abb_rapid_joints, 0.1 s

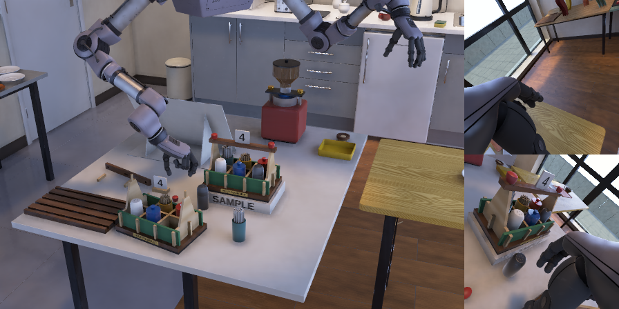R joints -38 43 110 68 -42 -56, 231 -366 165, -1 1 -100, 63 78 0, 52, tips 15 13 125, 24 80 125, 5 80 126, -11 40 66, -27 38 59. L joints 31 21 103 34 -100 5, 573 328 477, -9 -16 -98, -98 16 7, 96, tips 15 12 123, 26 -105 124, 5 -106 125, -16 -106 122, -40 -102 103. Torso joints 678. Base. Camera 1451 -1248 966, -66 60 -44, 68 74 -1
T_ROB_R: MoveAbsJ [-38.1,42.7,110.0,68.4,-41.8,-56.3], vmax, fine, tool0;
T_ROB_R: g_MoveTo 52.3;
T_ROB_R: Set_thumb [14.8,13.1,124.6];
T_ROB_R: Set_index [23.5,80.4,125.5];
T_ROB_R: Set_middle [5.0,80.4,125.7];
T_ROB_R: Set_ring [-11.3,40.2,66.2];
T_ROB_R: Set_little [-27.1,37.7,59.1];
T_ROB_L: MoveAbsJ [31.0,20.5,103.1,34.0,-99.8,5.0], vmax, fine, tool0;
T_ROB_L: g_MoveTo 96.0;
T_ROB_L: Set_thumb [15.0,12.0,123.1];
T_ROB_L: Set_index [25.9,-105.5,124.4];
T_ROB_L: Set_middle [5.0,-106.2,125.3];
T_ROB_L: Set_ring [-16.1,-106.3,121.7];
T_ROB_L: Set_little [-39.7,-102.0,103.2];
Set_torso [678.2];
Set_base [0.0,0.0,0.0];

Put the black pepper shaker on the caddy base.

T_ROB_R: MoveAbsJ [-38.0,32.4,112.7,52.9,-41.7,-44.4], vmax, fine, tool0;
T_ROB_R: g_MoveTo 52.1;
T_ROB_R: Set_thumb [14.9,13.0,124.6];
T_ROB_R: Set_index [23.3,79.9,125.5];
T_ROB_R: Set_middle [5.0,80.5,125.7];
T_ROB_R: Set_ring [-11.5,40.0,65.4];
T_ROB_R: Set_little [-27.4,37.7,58.4];
Set_base [0.1,0.0,0.0];
